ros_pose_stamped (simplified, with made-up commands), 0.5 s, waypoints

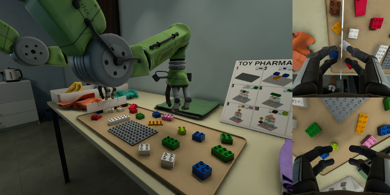R 542 -137 854, 0 0 -100, 55 83 0, 36, tips 18 -26 131, 18 26 131, -18 26 131, -18 -26 131. L 458 264 854, 0 0 -100, 5 -100 0, 23, tips 18 20 146, 18 -18 146, -18 -18 146, -18 18 146. Base. Camera 118 -455 1031, 63 74 -24, 75 -66 -3
right_pose: {position: {x: 0.5419, y: -0.1371, z: 0.8545}, orientation: {x: -0.289, y: -0.957, z: 0.002, w: 0.001}}
right_gripper: {position: 0.0363}
right_thumb: {thumb_x: 0.0184, thumb_y: -0.0265, thumb_z: 0.1308}
right_index: {index_x: 0.0184, index_y: 0.0259, index_z: 0.1308}
right_middle: {middle_x: -0.0184, middle_y: 0.0259, middle_z: 0.1308}
right_ring: {ring_x: -0.0184, ring_y: -0.0256, ring_z: 0.1308}
left_pose: {position: {x: 0.4576, y: 0.2643, z: 0.8541}, orientation: {x: -1.000, y: -0.025, z: -0.001, w: 0.002}}
left_gripper: {position: 0.0228}
left_thumb: {thumb_x: 0.0184, thumb_y: 0.0205, thumb_z: 0.1461}
left_index: {index_x: 0.0184, index_y: -0.0183, index_z: 0.1460}
left_middle: {middle_x: -0.0184, middle_y: -0.0183, middle_z: 0.1460}
left_ring: {ring_x: -0.0184, ring_y: 0.0183, ring_z: 0.1460}
base: {forward: 0.0000, left: 0.0000, turn_left: 0.000}

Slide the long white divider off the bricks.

right_pose: {position: {x: 0.5237, y: -0.0399, z: 0.8145}, orientation: {x: -0.358, y: -0.934, z: -0.002, w: -0.001}}
right_gripper: {position: 0.0366}
right_thumb: {thumb_x: 0.0184, thumb_y: -0.0263, thumb_z: 0.1313}
right_index: {index_x: 0.0184, index_y: 0.0265, index_z: 0.1313}
right_middle: {middle_x: -0.0184, middle_y: 0.0265, middle_z: 0.1313}
right_ring: {ring_x: -0.0184, ring_y: -0.0263, ring_z: 0.1313}
left_pose: {position: {x: 0.4572, y: 0.2640, z: 0.8308}, orientation: {x: -1.000, y: -0.025, z: 0.000, w: 0.001}}
left_gripper: {position: 0.0260}
left_thumb: {thumb_x: 0.0184, thumb_y: 0.0211, thumb_z: 0.1464}
left_index: {index_x: 0.0184, index_y: -0.0206, index_z: 0.1464}
left_middle: {middle_x: -0.0184, middle_y: -0.0206, middle_z: 0.1464}
left_ring: {ring_x: -0.0184, ring_y: 0.0206, ring_z: 0.1464}
